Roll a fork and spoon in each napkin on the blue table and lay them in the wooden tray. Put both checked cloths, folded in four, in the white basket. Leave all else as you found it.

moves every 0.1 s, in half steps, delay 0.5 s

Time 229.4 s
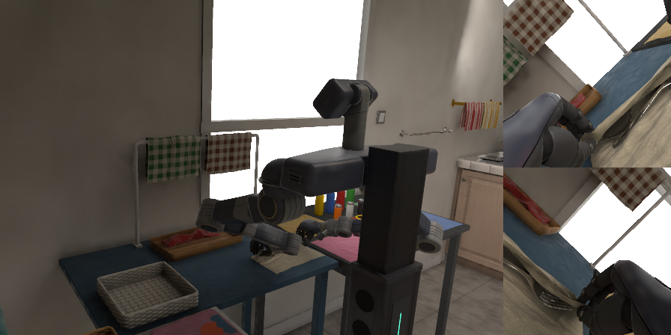C512 R559668656468585542436448557000t516543623i522556626m504553624r487549622l472551610e661631584 L516668620468585542536552423000t515456622i521444626m504447624r487451621l472448609e473609555

R501504496499500499500t501514495i498489496 L501504496497500497500t502487495i499511496
R503506494496500496500t501513495m501497499 L503506494496500496500t502489496m500503499
R504508496493500493500t501512495 L503508494493500493500i499510496
R505508494491500492500r500499500 L503508494490500493500t502490496
R504506493491500492500t501511496 L504506493490500493500l500501500
R504502493487500491500t500507497i500493497m500499499r500502500l500502500e508464551 L502502491490500491500t501495498i500507497m501501499r500498500l500498500
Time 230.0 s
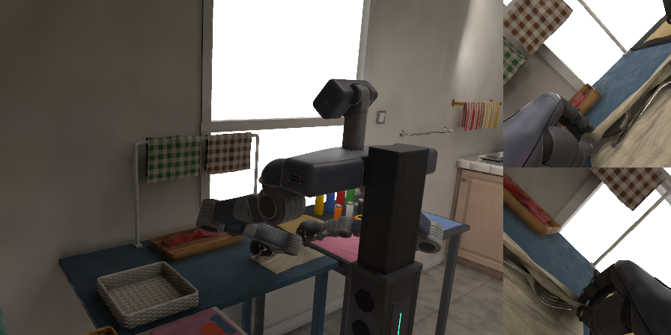C512 R559669656469585541436449557000t516543623i522556626m504553624r487549622l472551610e661631584 L516669620469586541537551422000t515456622i521444626m504447624r487451621l472448609e473609555

R503500494485500489500t500498500i500498499m500503500r500507500l499507500e506452565 L501500493487500488500t501503501i500502499m501497500r500493500l500494500
R504500496482500487500t499488501i500507499m499511500r500513500l499517501 L501500496482500487500t500514502i500493500m500490501r500490500l500486500
R503502494481500485500t499491502i500503500m500506501r500508500l500509500 L503500494481500485500t500511502i500497500m500494501r500491500l500492500e488486495
R504498493484500485500t499485501i500513500m500512501r500513500l501509499 L504498493482500487500t500517501i500488500m500488500r501491500l500491500
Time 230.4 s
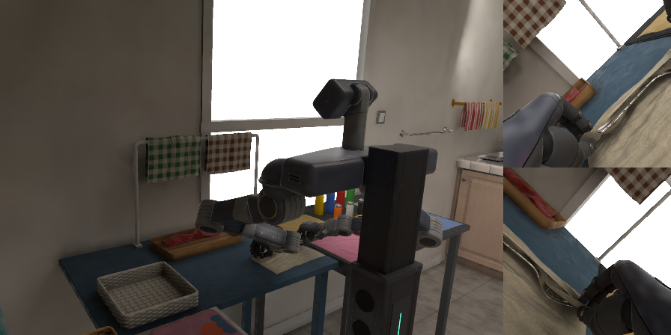C512 R560671655473589536433456560000t516543623i520556626m505553625r487549622l472551610e663627590 L517671619473590535539544419000t515456622i521443626m504447625r487451621l472448609e472609554

R504496490485500487500t500494500i500507500m500503500r500505500l501503499 L505496491484500488500t500505500i500497500m500497500r500495500l501497500
R506498487487500491500t500491500i500513499m500508500r500510500l501509500 L508498488488500489500t500509500i500492500m500492500r500490500l500490500
R509498487488500492500t500498500i500506500m500502500r500503500l500504500 L508498485490500491500t500502500i500498500m500498500r500495500l500495500
R512498484491500492500t500494500i501509499m500506500r500506500l500507500 L510498482490500493500t500506500i500494500m500494500r500492500l500493500
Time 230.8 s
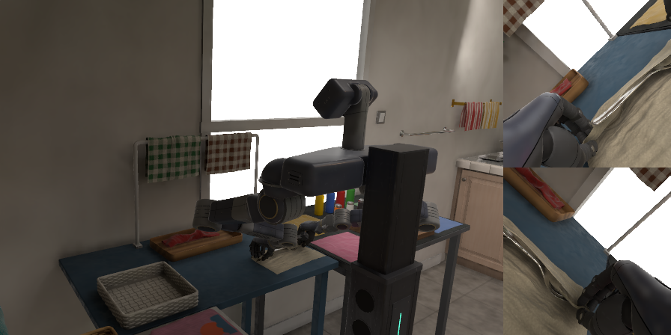C512 R561671654481595525430469565007t515537624i521558625m504559625r487558622l471562610e664618601 L517671618481595525542531415007t515463624i521441625m504441625r487443621l472439609e470608553

R512498481493500493500i501506500 L513496482491500495500t500502500i500497500m500497500r500497500l500497500
R513498479493500496500t500495500i500505500m500505500r500504500l500505500 L515498481494500495500t500504500i500495500m500495500r500495500l500496500e499496501
R513498479494500495500t500496500i500503500m500504500r500504500l500504500 L513498479494500495500t500503500l500497500
R513498479494500495500i500501500 L513496479494500495500t500504500i500497500m500497500r500497500l500497500
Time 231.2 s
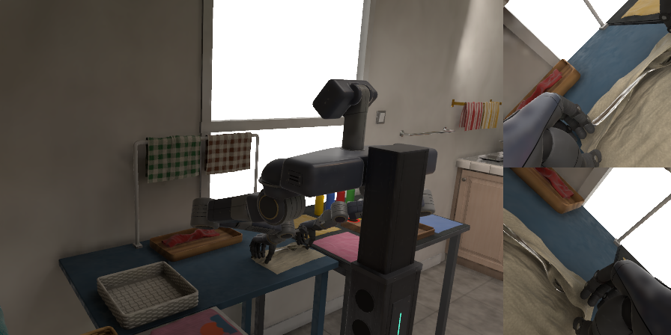C512 R563671651489598514428482567027t515527624i521570625m504567625r487567622l472569610e663608611 L519671616489598515544518412025t515474624i521433625m504433625r487433621l472431609e468606551

R512496481496500496500t501497500m500502500r500503500l500502500 L512496481496500496500t500504500i500497500m500497500r500497500l500497500
R510494482496500496500i500497501 L512496481496500496500i500498500m500498500
R510494480496500496500t500498500i500498501m500502500r500502500l500502500 L513494482t500502500i500498500m500498500r500498500l500498500
R510490480497498497500 L515490484497500497500
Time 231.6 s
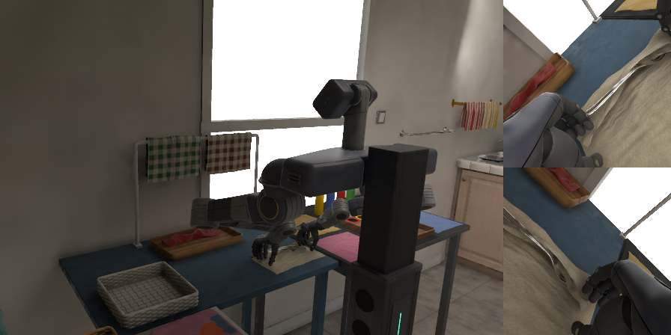C512 R566671647494599508428490568039t514521624i521578625m504573625r487573622l472575609e664602614 L522671611494600508545510411035t515478624i521428625m504427625r488427621l472425609e468606551

R509488481497500497500t500498500m500502500r500502500l500502500 L516490485496500499500t500502500i500498500m500498500r500498500l500498500
R506488481497500497500 L516490485496500499500
R506488484497500497500t500497500i500501500m500502500r500502500l501502500 L512488487497500497500t500503500i500498500m500498500r500498500l500497500
R504490487t500498500 L509490490t500502500l500498500e502494504
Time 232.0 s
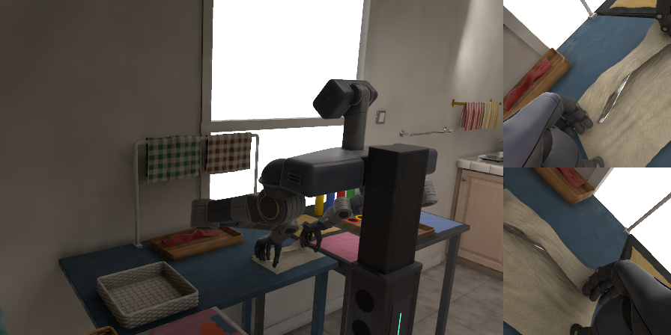C512 R568671644497600505427494568042t515519624i521578625m504575625r487576622l472577609e665600613 L525670608497600505545506411041t515481624i521425625m504425625r488424621l472423609e468607551

R501494490 L505494494
hold
R500498497
L500498497
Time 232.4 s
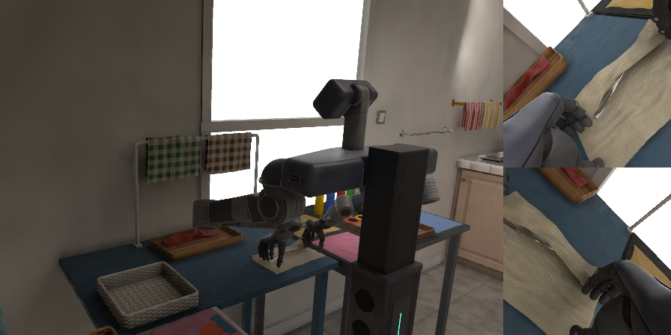C512 R570668640499600502427498568045t515517624i521577626m504577625r487578622l472579609e666596613 L529668605498600502545502411046t515483624i521423625m504423625r487422621l472420609e469607552

hold
L500500497
R500502497 L500504497
R500508497 L500508497
R501514496 L500514497
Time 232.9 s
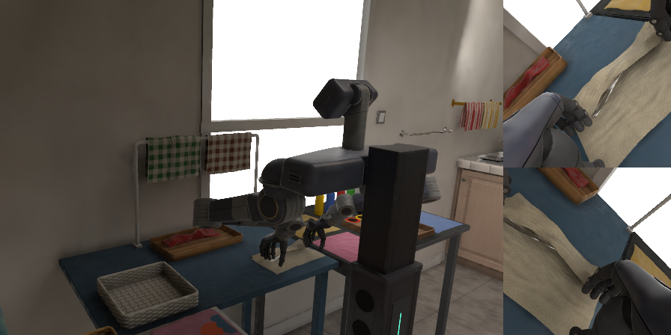C512 R571667639499600502427498568047t515516624i521578626m504578625r487578622l473581609e667596613 L530667604499600501545502411047t515485624i521422625m504422625r487422621l472419609e469606553

R501518496 L500518497
R501520496 L500520497
R501518496 L500518497
R500514497 L500514497
R501510499 L500510497
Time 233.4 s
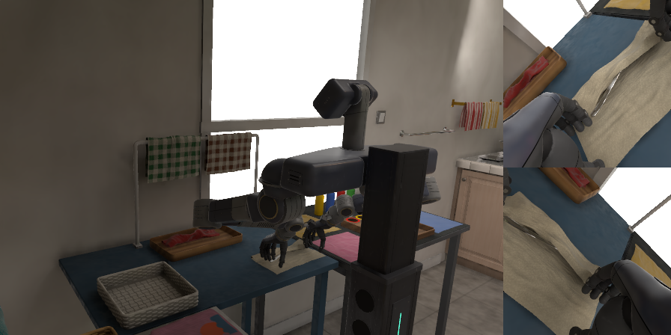C512 R571669639499600502427498568047t515516624i521578626m504578625r487578622l473581609e666597612 L530669604499600502545502411047t515485624i521422625m504422625r487422621l472419609e469607552

L499506499
Lt501500500
hold
hold
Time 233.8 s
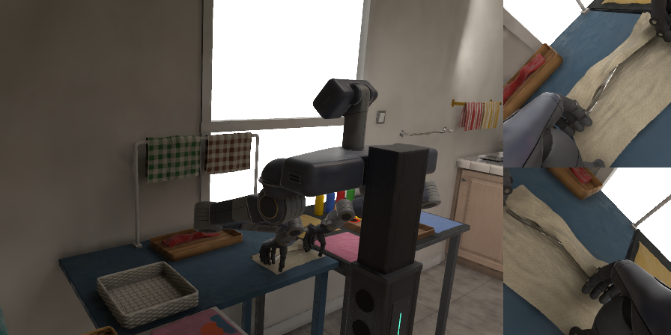C512 R571673638499600502427498568048t515515624i521578626m504578625r487578622l473581609e666601611 L530673604499600502545502411048t515485624i521422625m504422625r487422621l472419609e470609552

R501506499501500501500t500503500i500498500m500499500r500494500l500493500 L500506497501500501500t501496500i500502500m500501500r500506500l500507500
R501506499503500503500t501509499i499495499m500497499 L500506497503500503500t501490499i500505499m500502499
Rt501514498i499492499m500496499 Lt501485498i500507499m500504499
R501508499503500503500t501515498i500493499m500496499r500497499 L499508499503500503500t502485498i500507499
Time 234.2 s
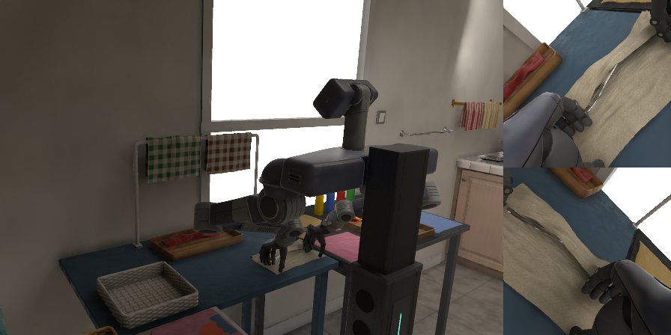C512 R571673638499600501427498568047t515516624i521578626m504578625r487578622l473581609e666601611 L530673604499600501545502411048t514485624i521422625m504422625r487422621l472419609e470610552

R500508500503500503500t501513498i500494499m500496499r500497500l500498500 Lt501488499i500505500m500504500r500502500l500502500e502498504
R500506500503500503500t501506500i500497500m500497500r500496500l500497500 L499508499503500503500t501495500m500503500r500504500l500503500
R500506500t501506500i500497500m500496500r500496500l500496500 L499506499503500503500t501493499i500504500m500505500r500505500l500504500
R500506500503500503500t500502500r500497500l500496500 L497508497503500503500t501493499i500505499m500504500r500504500l500504500
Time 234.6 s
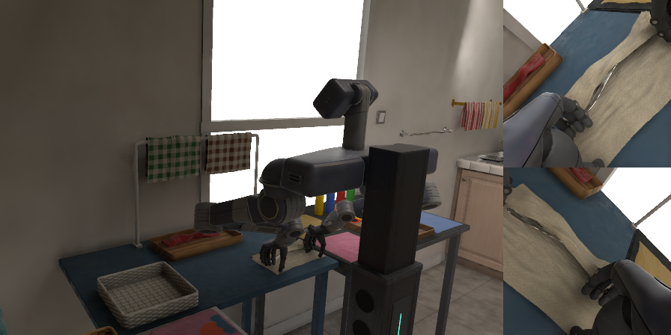C512 R571673638498600502427497568043t515518624i521574625m504576625r487573622l473574609e667601610 L530673604498600502545502411043t514482624i521425625m504423625r487427621l472425609e470610552

Rt501505499i500496499m500496500r500497500l500496500 L497508500t501493499m500504500r500503500l500504500
Rt500494502i500502501m500499501r500501500l500501500 L497506500503498503500t501494500i500504500m500503500r500503500l500503500
R499506501t500496502i500502501m500502501r500498500l500498500 Lt500496500i500503500m500503500r500503500l500503500
R499506501504500501500t500500501i500499500m500501500r500498500 L497506500t500497500i500503500m500503500r500503500l500503500
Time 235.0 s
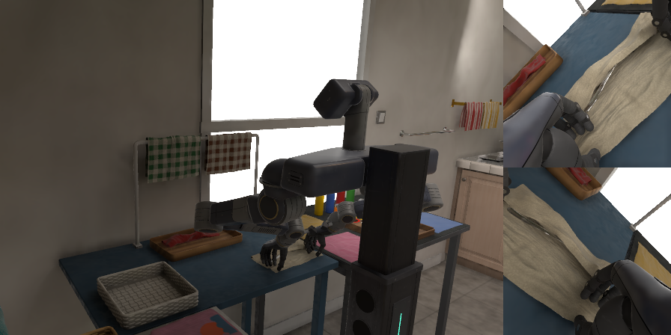C512 R571674638497600504427495568024t515530622i521567625m504571624r487569622l473571609e667602609 L530673604497600504545504411025t515471622i521432625m504429624r487431621l472429609e470609552

Rt501506499i500494499m500498499r500496500l500497500 L497506500501500501500t500497500i500503500m500504500r500504500l500504500
R500508500t501505499i500495499 L497506500i500503500
R499508501501500501500t501507499i500496500m500497500l500499500 L497506500501500501500t500497500i500503500m500503500r500503500l500503500
R497506503t500502500i500499500r500499500l500498500 L497506500i500504500m500503500r500503500l501503500
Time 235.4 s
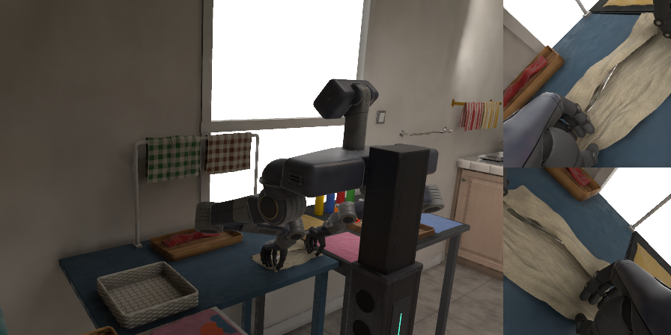C512 R571674638496600504427494568021t515532622i521566625m504569625r487567622l473569610e668603608 L530674604496600505545506411014t516464621i521436624m504433624r488434621l472432609e471610552

R499506501501502501500t500504499i500498499m500498500r500499500 L499506499500500503500
R499506501t500505499i500497499m500497500r500498500l500497500 L499506499t500501501i500501500r500503500l500503500
R500506500501500501500t500505499 Lt500503501r500503500l500503500
R500504500i500498500 L500506497500500500500t499504502i500499501
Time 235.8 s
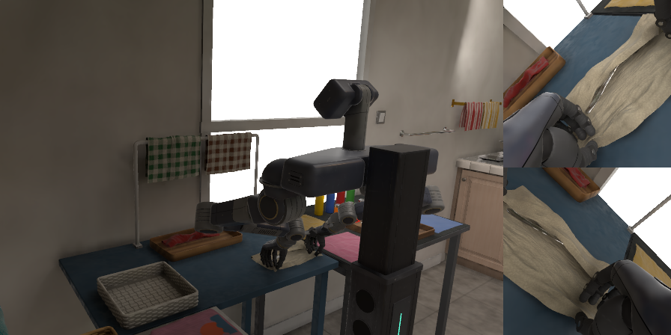C512 R571674638496600506427493568015t516535622i521562624m504568624r487564622l472566610e668604607 L530674604496600506545508411007t516460621i521440624m504437624r488438621l472436609e471610552

Rt500502500i500498500m500499500r500498500l500499500 Lt499506502i500498501
Rt500502500i500498500m500499500l500499500 Lm500500501
Ri500498500m500499500r500498500 Lt499506502r500501500l500501500
Rt500500501m500499500r500498500l500498500 Lt499507502
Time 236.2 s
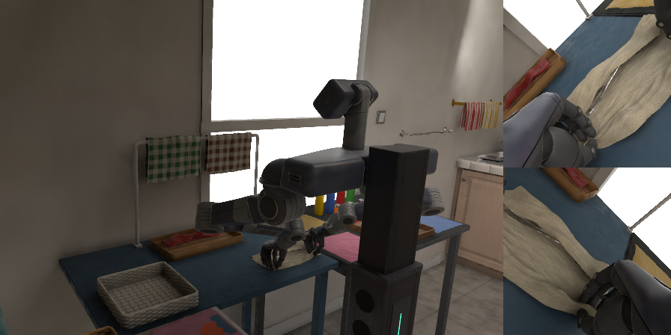C512 R570674639495600507427492568008t516540621i521560623m504565624r487562622l472564610e668605606 L529674605494600507545509411003t516459621i521442624m504439624r488442621l472440609e471610553

Rt500498501i500499500
Rt500496502i500500501
Rt499494502i500501501m500500501r500499500l500499500
Rt499496502i500500501r500499500 Lt499505502i500499500
R501504499t500503499i500497499m500497500r500498500l500498500 L498506496t500500501i500502500m500501500
Rt501509497i500494498m500496499 Lt500496499i500504499m500502499
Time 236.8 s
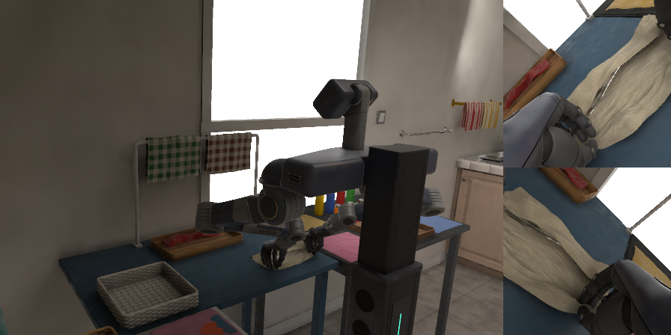C512 R570674639494600507427491568003t516543621i521558624m504563624r487559622l472561610e668605606 L529674605494600508545510411004t516460622i521441625m504440625r488444621l473442609e471610553

Rt501509497i500493498m500496499r500498500 L499504499t501491497i500508498m500504499
R499502499m500497499l500499500 Lt501490496m500504498r500501500l500501500
Rt501509497 L499502499i499506498
R499502499i499493498m500498500r500499500l500498500 L499502499t501491497i499506498m500502500r500502500
Rm500498499r500499500 Lm500502500l500501500
Rt501510496i499492497m500497499r500498500 Li500507498
L499502499t501490496m500502499r500501500l500502500
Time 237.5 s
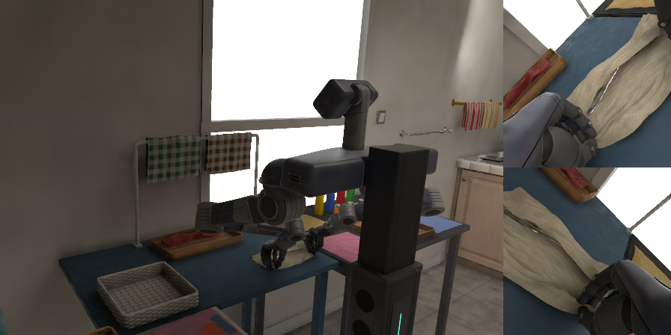C512 R570674639494600507427491568000t516543621i521557624m504559624r487557622l472559609e668605606 L529674605494600508545509411000t516457621i521444624m504442624r488444621l473442609e471610553

Li500508497
hold
Lr500501500
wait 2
R500498500 L499498499
R499494501 L497492500
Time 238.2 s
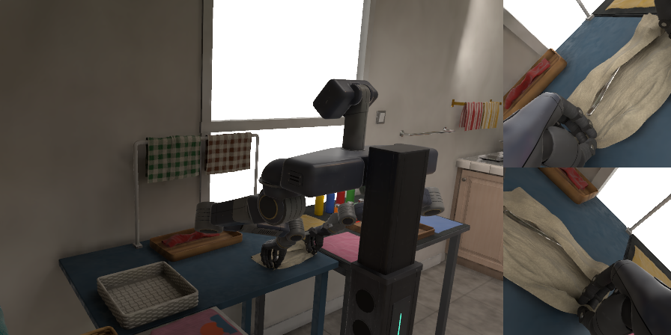C512 R570674639494600507427491568000t516543622i520557625m504557624r487554622l472557609e668605606 L529674605494600508545509411000t516457622i521444624m504445623r488448621l473445609e471610553

R497486503 L497486503
R496480502i500491497 L499482501m500502500
R497482500 L497484500
R499488499l501499500 L497488500e497488503
Lt501490496
Rt501511496
hold
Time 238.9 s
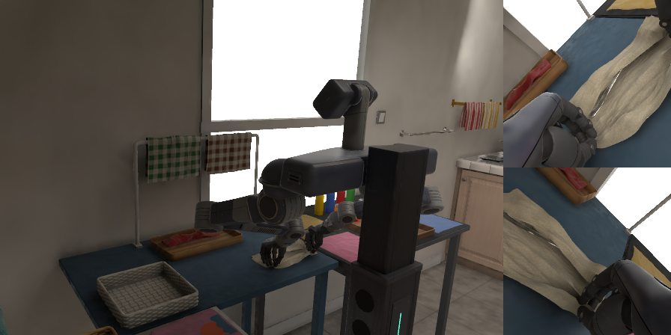C512 R570672640494600507427491568000t516543622i520557625m504557624r487554622l472557609e668604607 L529672606494600507545509411000t516457622i522444624m504445623r488448621l473445609e470609553

R500498497 L500498497i499508497
Rr500499500
R499498499t501512495i499490496m500497499 L499498499t501488495i499509497m500502499
R497494503499500499500t501513494i499489496 L496494502499500499500t501487495i499510497
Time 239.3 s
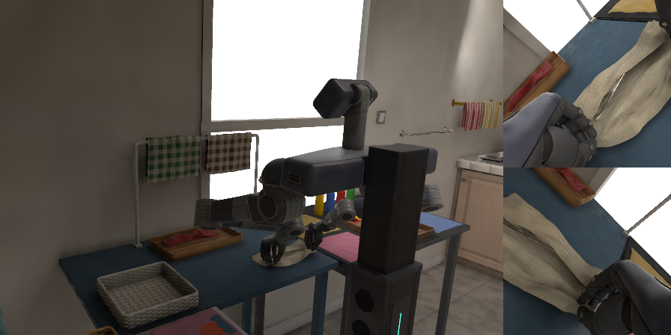C512 R569670640494600507427491568000t516543622i521557625m504557624r487554622l473556609e668602608 L528670606494600507545509411000t516456622i522444624m504446624r488448621l473445609e470607553

R496490504496500496500 L493488505496500496500
R495486506494500495500 L491486508494500495500m500503499r500501500l500501500
R492484509494500495500e484466536 L489486509494500495500t502487495i499511496
R493486510494500495500t501514494l500499500e481464536 L488484511491500495500l500502500
R492486512493500493500 L487484512491500495500t502486494m501503499r500501500
R491488513491500492500m500497499 L487486512493500493500i499512496
R488488513491500492500 L485488516491500492500
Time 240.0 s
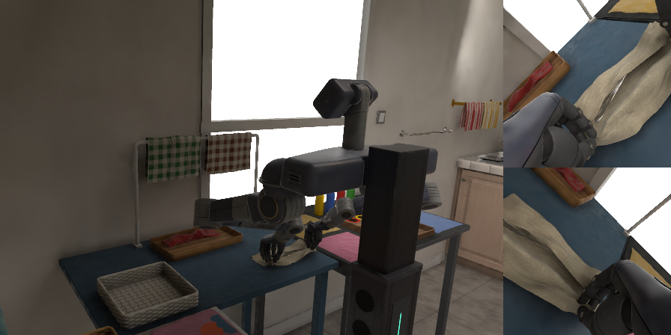C512 R569669641496600504427494568000t516543622i521557625m504557624r487553622l473556609e666599612 L527668607496600505545506411000t516456622i521444625m504446624r488448621l473445609e469606552

R488490516490500493500 L484490518491500492500r500501500e491482498
R485490519490500493500 L481490518491500492500m500504499e493486496
R484490521491500492500i500488496 L480490520490500491500t502485494e494492495
R484492521490500491500 L479492521490500491500i499512495l500501500e496494496
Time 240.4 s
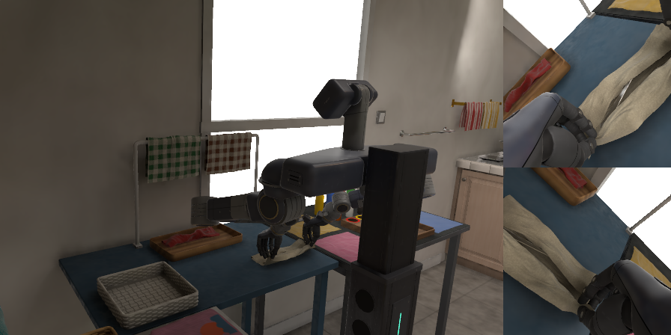C512 R568666643500600500427500568000t516543622i521557625m504557624r487553622l473555609e663593618 L525665610500600499545500411000t515455622i521444625m504446624r488449621l472447610e467604552

R484494521490500491500 L480494522490500491500m500504498r500501500e497492500
R484496521488500492500m501497499r500499500e462482528 L480496522488500492500i499513495
R484498521488500492500e462486525 L481498524490500493500e502494504
R484500521491500492500e462494522 L483502522491500492500
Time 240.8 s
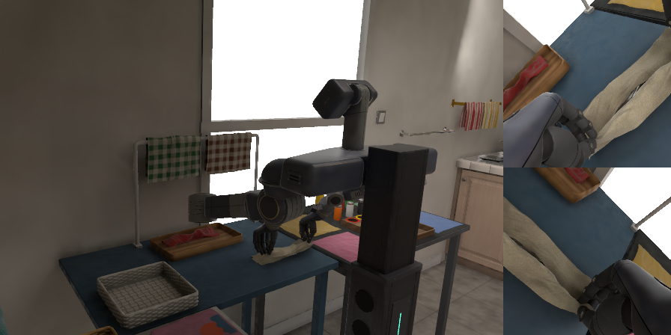C512 R565664647506600492427510568000t516543622i521557625m504557624r487553622l473555609e656586626 L522663614506600492545491411000t516456622i521444626m504447624r488450621l472448609e465601551

R484502518491500492500e460502521 L481504521490500491500t502484493l500501500
R484504518491500492500e464504519 L481504521491500492500
R484504518491500492500e467506516 L483506519493500493500
R487506515491500495500e467510516 L485508516493500493500
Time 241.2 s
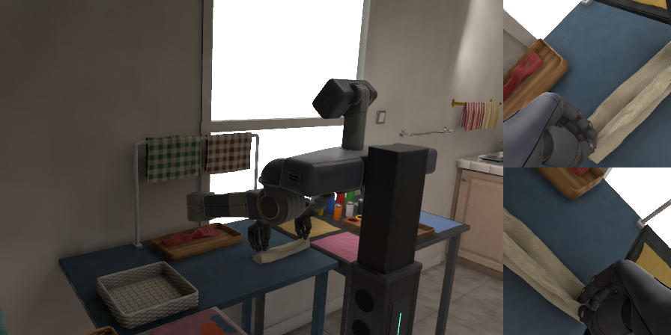C512 R561663652513598482428522566000t515544622i522557625m504557624r487553622l473555609e646580633 L517662619513598482544478413000t515456623i521445625m504447625r488451621l472448609e465599551

R488508513494500495500 L487508515494500495500
R489508512496500496500 L485508514494500497500
R489508509496500496500 L488512511494500497500
R491508510496500496500 L491512510496500496500
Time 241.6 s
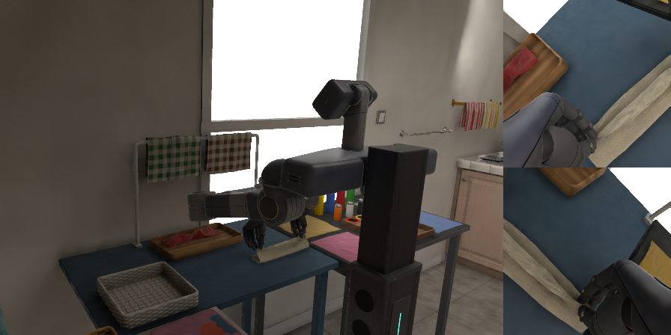C512 R559664656518595476430530565000t515544622i522557625m505556624r487552622l473555609e641580636 L514663624518595476543470415000t515456623i521445625m504447625r488451621l472449610e466600552

R492508509497500497500 L492510509497500497500
R495506506499500499500 L492508506499500499500
L496504502
R499500499
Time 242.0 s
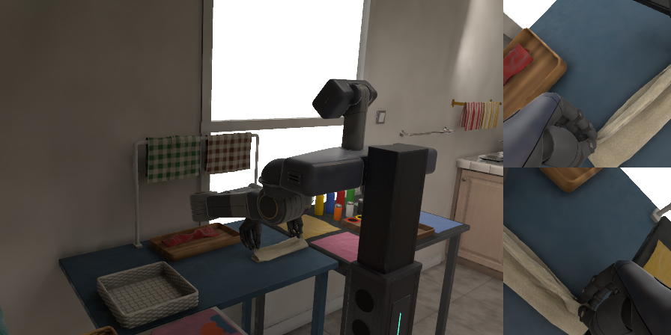C512 R556665660522593470431536563000t515544622i522557625m505556624r487552622l473555609e635582639 L511665628522593470541464416000t515456623i521445625m504447625r488451621l472449609e467600554

R500500497500500500500 L500498497500500500500
hold
hold
R499502499501500501500 L499504499501500501500
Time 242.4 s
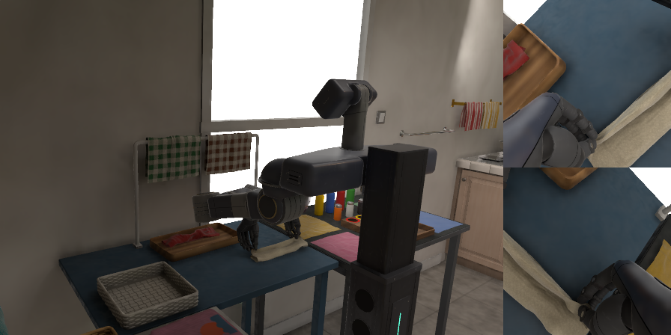C512 R554667662524591468432540562000t515544622i522557625m505556624r487552622l473555609e631584640 L509667630524591468540460418000t515456623i521445625m504447625r488451621l472449609e469602555

R496506502503500503500 L497508500503500503500
R495510503506500503500 L497512503504500504500
R493512505509500505500 L496512504509500505500
R492512506510500507500 L495512506510500507500
R495510506510500507500t502513495m500497499 L493510505512500508500
